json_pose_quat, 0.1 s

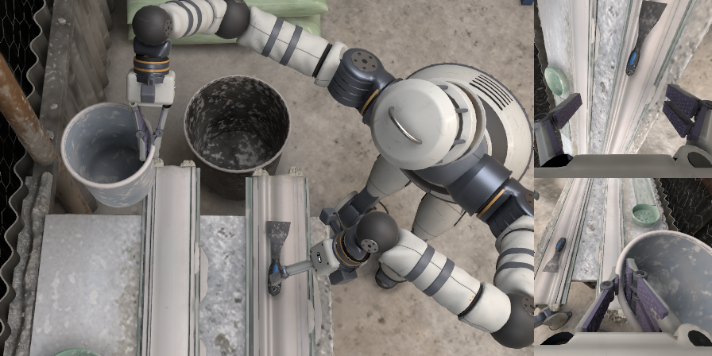R 498 -364 1000, 55 47 -68, 69 -72 7, 8. L 454 -3 928, 40 -25 -88, -76 44 -47, 120. Camera 765 146 2250, -28 -23 -93, -70 71 4
{"right": {"position": [0.498, -0.364, 1.000], "rotation": [0.121, -0.845, -0.357, -0.379], "gripper": 0.008}, "left": {"position": [0.454, -0.003, 0.928], "rotation": [0.114, -0.482, 0.841, -0.216], "gripper": 0.120}}

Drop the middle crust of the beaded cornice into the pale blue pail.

{"right": {"position": [0.556, -0.345, 1.001], "rotation": [0.097, -0.860, -0.313, -0.391], "gripper": 0.000}}
